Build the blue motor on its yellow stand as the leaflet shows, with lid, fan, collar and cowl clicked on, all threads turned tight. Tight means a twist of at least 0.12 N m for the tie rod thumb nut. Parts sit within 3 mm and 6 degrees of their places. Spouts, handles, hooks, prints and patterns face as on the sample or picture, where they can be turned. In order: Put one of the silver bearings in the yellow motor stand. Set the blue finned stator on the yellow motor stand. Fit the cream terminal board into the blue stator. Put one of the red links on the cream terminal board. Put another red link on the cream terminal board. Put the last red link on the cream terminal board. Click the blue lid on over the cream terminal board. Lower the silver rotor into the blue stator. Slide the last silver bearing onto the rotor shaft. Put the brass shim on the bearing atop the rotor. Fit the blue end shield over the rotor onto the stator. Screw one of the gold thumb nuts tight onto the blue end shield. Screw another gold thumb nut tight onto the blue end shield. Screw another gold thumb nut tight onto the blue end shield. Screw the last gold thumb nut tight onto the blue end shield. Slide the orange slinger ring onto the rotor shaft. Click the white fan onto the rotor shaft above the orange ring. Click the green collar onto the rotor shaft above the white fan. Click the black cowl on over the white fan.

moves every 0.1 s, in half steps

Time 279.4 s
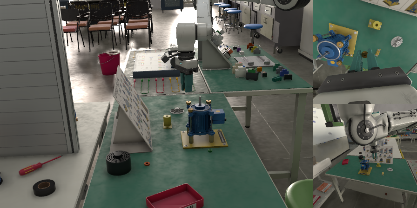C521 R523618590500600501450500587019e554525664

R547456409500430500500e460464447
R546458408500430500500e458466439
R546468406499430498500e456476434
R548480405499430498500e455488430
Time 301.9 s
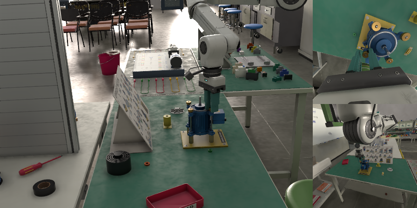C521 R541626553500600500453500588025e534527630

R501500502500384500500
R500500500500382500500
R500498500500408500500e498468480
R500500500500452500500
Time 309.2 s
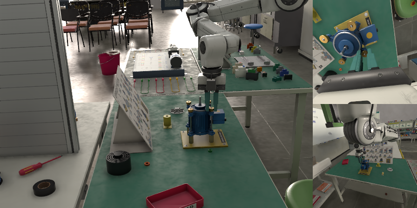C521 R541626554500600500598500480018e539552638

R500500500500574500500
R500500500500594500500
R500500500500598500500e515540508
R502500499498598501500
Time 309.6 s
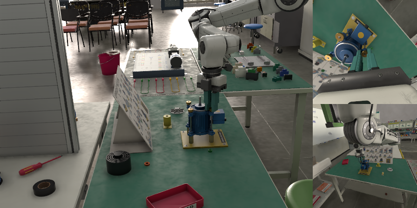C521 R540626554500600500576500435018e542559639

R502500499498598501500
R502500499498598499500e519542501
R502500499499598498500
R501500498498598499500
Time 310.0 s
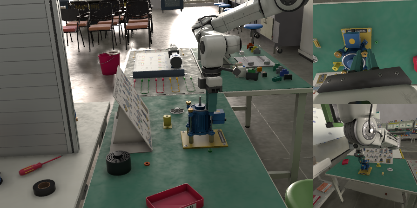C521 R540626554500600500516500401018e546568639

R501500498498598499500
R501500498498598499500e514526498
R501500498498592501500e502504501
R501500498500562500500
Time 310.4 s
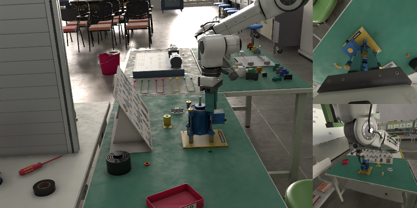C521 R540626554500600500443500418018e549574639

hold
hold
hold
R501500498498532501500
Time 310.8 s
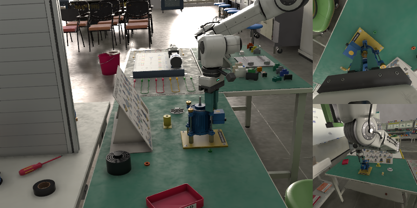C521 R541626554500600501435501424018e549574639

R501500498498556501500
R499500498498546501500e512520497
hold
hold
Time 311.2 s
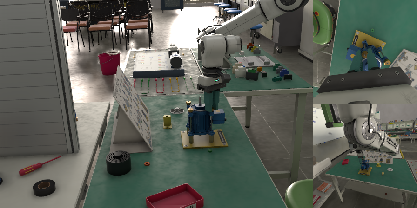C521 R541626554500600500417500444019e551578638

R499500498500502500500
hold
hold
R499500498500500500510
R498500499500500500507
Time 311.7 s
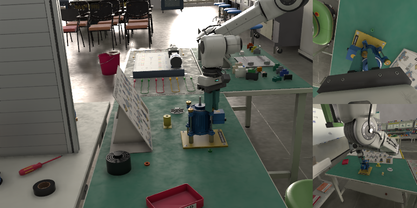C521 R541626554500600500417500445019e551578638

hold
hold
hold
hold
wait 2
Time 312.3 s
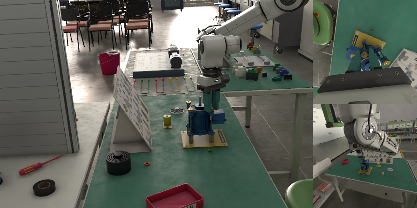C521 R540626553500600500416500445026e550578638

R493462504500500500514
R479426508e471444508
R451420516e463416517
R422440525e473424520
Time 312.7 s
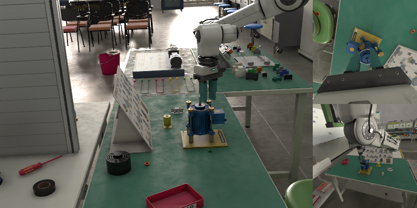C521 R536615555500600500416500445036e546568640

R403470530e489454518
R395498532e497478511
R395526532e502496506
R399546533e502506499
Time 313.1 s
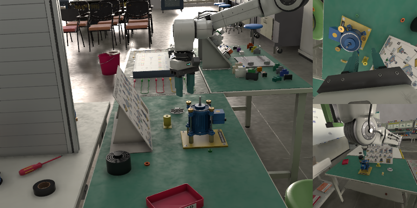C521 R515613561501600500416501445040e544562642

R409556530e500508494
R422552525e499510490
R452532514e498504492
R483514505
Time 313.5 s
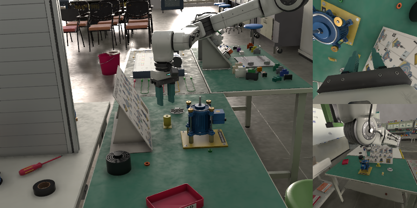C521 R499623567501600500416501445040e544563640

hold
hold
hold
B500503500
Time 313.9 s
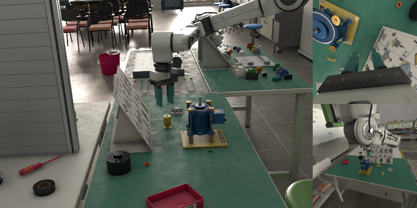C521 R499623567500600500416500445040e544563640

B501510500
B502521500
B503533500
B504543500
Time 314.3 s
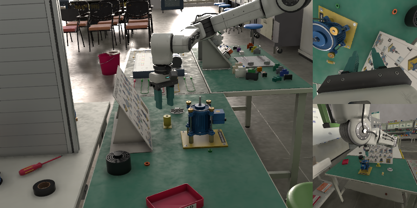C521 R498623558500600500416500445040e543563631

B505550500
B505556500
B505559499
B505561499
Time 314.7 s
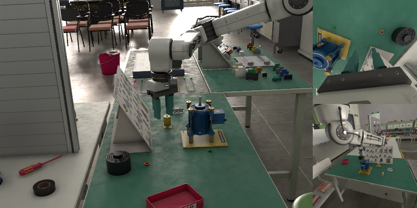C521 R497623534500600500416500445040e542563608

B506560500
B505557500
B505551500
B504543500
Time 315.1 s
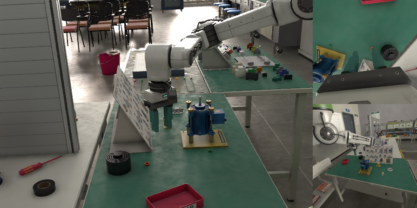C521 R495623510500600501416500445040e540563583

R499500502498500501500 B503534500
R501498502 B502524500
B501512500
hold
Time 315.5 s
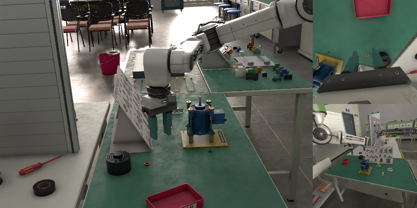C521 R494623499500600500416500445040e539564572

hold
hold
R499504502
R488524522
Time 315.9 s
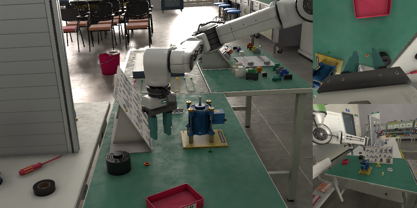C521 R494623499500600500416500445040e539564573

R473548543
R464566556
R463576559e516522512
R465582558e514522506
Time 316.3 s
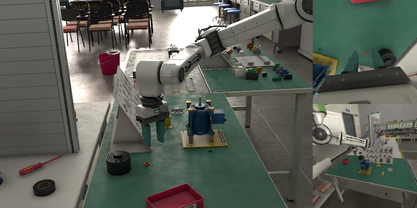C521 R487636509500600500416500445040e543568575

R466582556e512526499
R472574546501498502500e511526495
R478562538e508522493
R487534520
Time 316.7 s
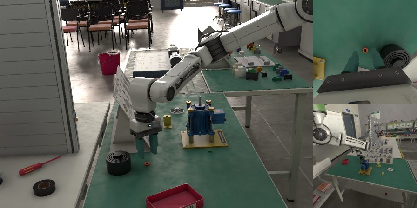C521 R481651519500600500417500444040e545573574

R496512507500500500500
hold
hold
hold
hold
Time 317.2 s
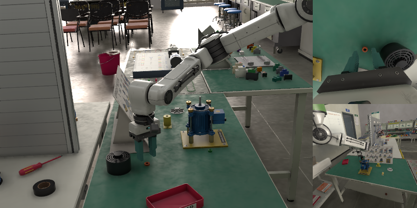C521 R481653520500600500417500444040e545574574

R501514498
R501528498
R501536498
R502530499
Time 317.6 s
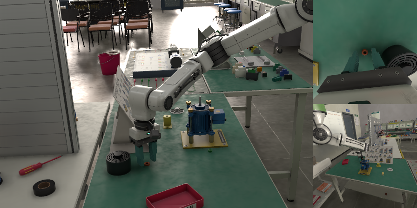C521 R481659520500600500417500444040e545576572

R502518499
hold
hold
R500498500500500500460
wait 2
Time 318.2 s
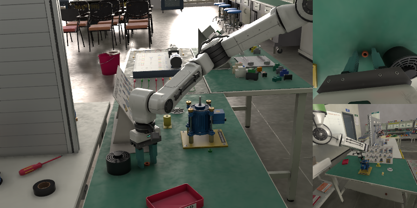C521 R481660520500600500417500444040e546577571

hold
hold
hold
hold
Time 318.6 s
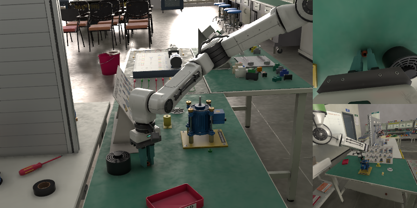C521 R481660520500600500417500444017e546577571

hold
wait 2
R510466507e503484524
R525434520e510472549
R542418538e525468572
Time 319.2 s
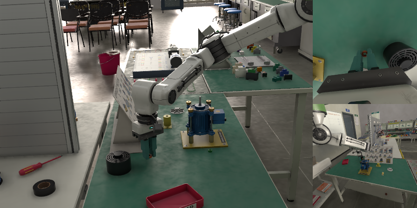C521 R484651523500600500417500444017e547574576

R557424546500498500500e539474578
R563426552e546474578
R566426554e549470575
R566428556
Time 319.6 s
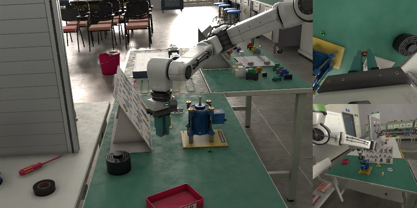C521 R497636533499600500417499444017e556569593

R566428556501498498500
R566428556
R566428556499498498500e557462560
R569432557499498498500e563460559
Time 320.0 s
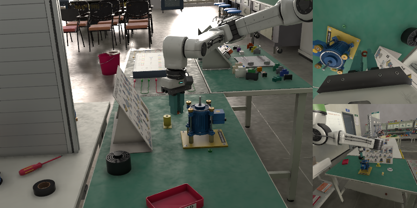C521 R510621545499600500418499443017e568562606

R570438561e571460557
R575446564
R575458564
R569480557499498498500
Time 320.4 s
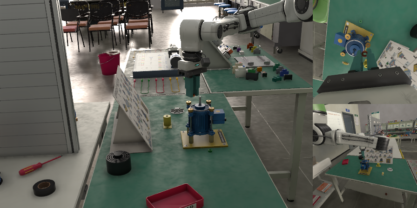C521 R525611558499600500418499442017e585556617

R558500548
R535506527
hold
R501500502
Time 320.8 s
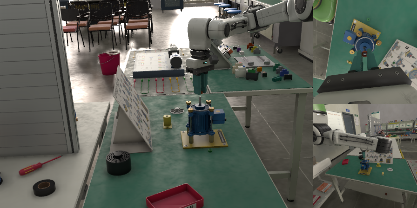C521 R531612562500600500419500442017e595556620

hold
hold
hold
R500520500502500501500
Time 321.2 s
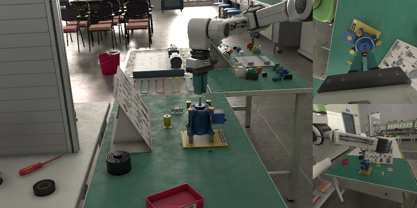C521 R531612563500600500419500442017e595556621

R500540500
R500546500
R500540500e503516495
R500532500
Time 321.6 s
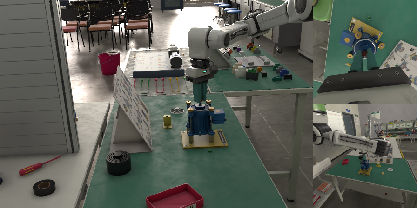C521 R531621563500600501419500442017e596560619

R500526500
R500522500
R500518500
R500512500
hold
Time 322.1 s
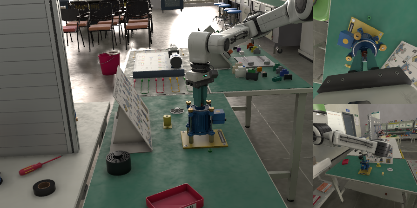C521 R531624563499600501419500441017e596562619

hold
R500514500
R500518500
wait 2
R500508500
R500502500500500500512
R500500500
hold
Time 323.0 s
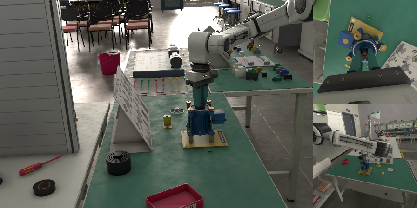C521 R531624563499600501419500441025e596562619

hold
hold
hold
R501462502500500500509
R498428509
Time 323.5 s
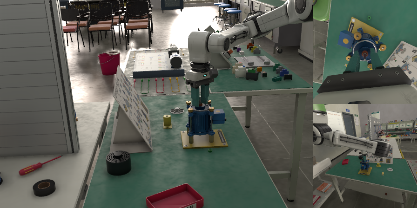C521 R531621563500600501419500441038e596561619

R491426540e509448518
R482454574e526458517
R477492594e535478513
R475526599e533496507
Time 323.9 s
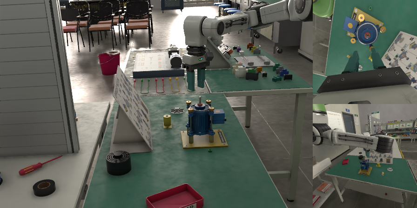C521 R528611576499600501419500441038e600553622

R477546600e528510502
R477550600500500500500e521514500
R478554598e512514499
R476556597e503514497
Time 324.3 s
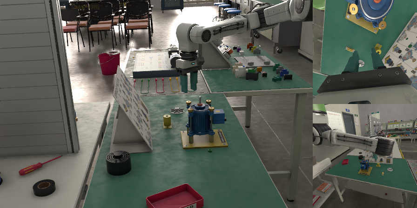C521 R523622596500600500419500441038e605555623

R477558594e496518495
R477558592e490518493
R479560592e481520491
R479562592e474524489
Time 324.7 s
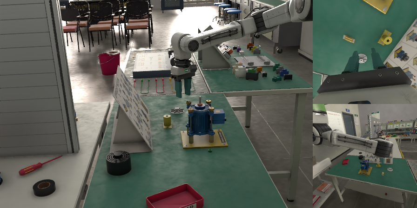C521 R518634616500600500419500441038e603558621

R478564590e467524487
R477562586e460522485
R481556576e458520483
R485546563e462518484
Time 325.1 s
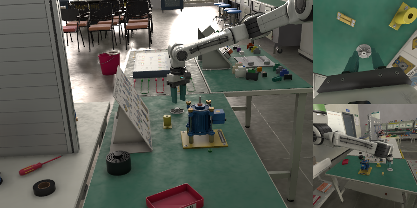C521 R514647634500600500419500441038e595563618

R489526534
R495508512
hold
hold
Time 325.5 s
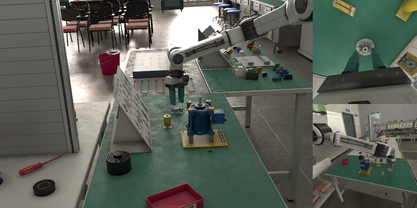C521 R513650638500600500419500441038e592564617

hold
R499516498
R499530496
R498536494
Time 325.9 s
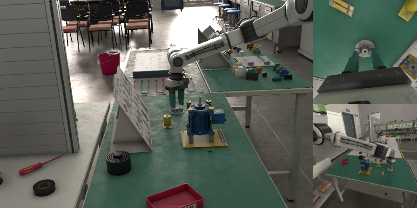C521 R513654638500600500419500441038e591566616

R499530498
R500518500
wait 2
R500498500500500500462
hold
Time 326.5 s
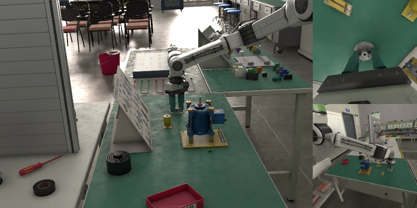C521 R513658638500600500419500441038e590568614

hold
hold
hold
hold
